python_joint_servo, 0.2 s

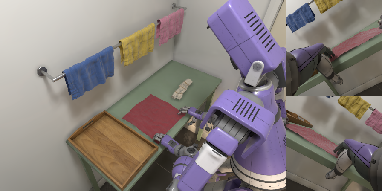R joints -13 15 -20 114 -61 -22 73, 353 -118 -7, 54 9 -84, 84 0 54, 80, tips 15 -1 124, 21 94 125, 4 94 125, -13 94 122. L joints 29 48 -80 114 -59 -66 110, 353 123 -9, 54 -9 -84, -84 0 -54, 85, tips 15 3 125, 22 -97 125, 4 -96 125, -12 -97 122. Torso joints 483. Base. Camera -5 683 972, 49 -55 -68, -76 -65 -2
right.servo_j([-0.220, 0.264, -0.353, 1.990, -1.071, -0.382, 1.273])
right.gripper.move(0.080)
right.move_thumb(0.015, -0.001, 0.124)
right.move_index(0.021, 0.094, 0.125)
right.move_middle(0.004, 0.094, 0.125)
right.move_ring(-0.013, 0.094, 0.122)
left.servo_j([0.499, 0.834, -1.388, 1.985, -1.023, -1.152, 1.918])
left.gripper.move(0.085)
left.move_thumb(0.015, 0.003, 0.125)
left.move_index(0.022, -0.097, 0.125)
left.move_middle(0.004, -0.096, 0.125)
left.move_ring(-0.012, -0.097, 0.122)
torso.move(0.483)
base.move(0.000, 0.000, 0.000)

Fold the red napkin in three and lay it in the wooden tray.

right.servo_j([-0.221, 0.251, -0.344, 1.974, -1.090, -0.366, 1.286])
right.move_ring(-0.013, 0.095, 0.122)
left.servo_j([0.498, 0.830, -1.389, 1.973, -1.027, -1.148, 1.926])
left.move_index(0.021, -0.097, 0.125)
left.move_middle(0.004, -0.097, 0.125)
left.move_ring(-0.012, -0.098, 0.122)
